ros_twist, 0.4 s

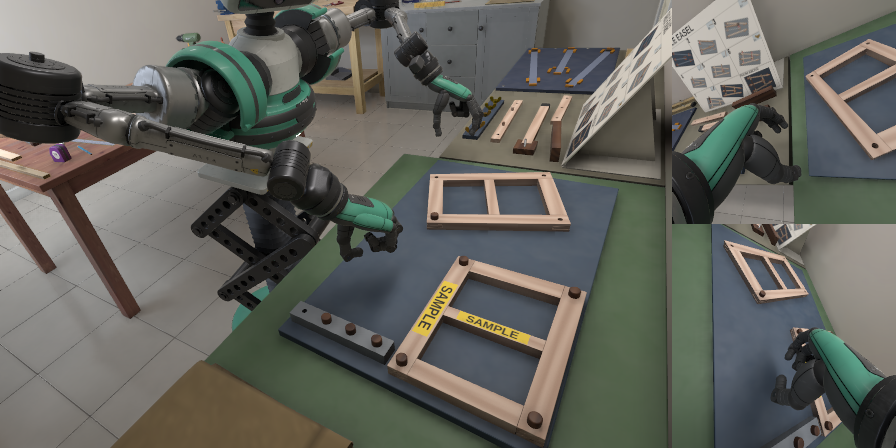R 402 -331 82, 1 -1 -100, 76 65 1, 15, tips 17 26 106, 17 68 108, 6 44 74, -10 40 66, -22 40 59. L 460 164 93, 4 -18 -98, -98 -18 -1, 64, tips 15 -7 124, 24 -86 125, 7 -86 125, -10 -41 66, -21 -39 60. Base. Camera 603 -828 519, -38 73 -56, 92 37 -13

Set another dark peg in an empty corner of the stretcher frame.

right_twist: {linear: {x: -0.070, y: -0.222, z: -0.018}, angular: {x: 0.00, y: 0.00, z: 0.00}}
right_gripper: {position: 0.015}
right_thumb: {thumb_x: 0.000, thumb_y: 0.000, thumb_z: 0.000}
right_index: {index_x: 0.000, index_y: 0.000, index_z: 0.000}
right_middle: {middle_x: 0.000, middle_y: 0.000, middle_z: 0.000}
right_ring: {ring_x: 0.000, ring_y: 0.000, ring_z: 0.000}
right_little: {little_x: 0.000, little_y: 0.000, little_z: 0.000}
left_twist: {linear: {x: 0.000, y: 0.000, z: 0.000}, angular: {x: 0.00, y: 0.00, z: 0.00}}
left_gripper: {position: 0.064}
left_thumb: {thumb_x: 0.000, thumb_y: 0.000, thumb_z: 0.000}
left_index: {index_x: 0.000, index_y: 0.000, index_z: 0.000}
left_middle: {middle_x: 0.000, middle_y: 0.000, middle_z: 0.000}
left_ring: {ring_x: 0.000, ring_y: 0.000, ring_z: 0.000}
left_little: {little_x: 0.000, little_y: 0.000, little_z: 0.000}
cmd_vel: {linear: {x: 0.000, y: 0.000}, angular: {z: 0.000}}
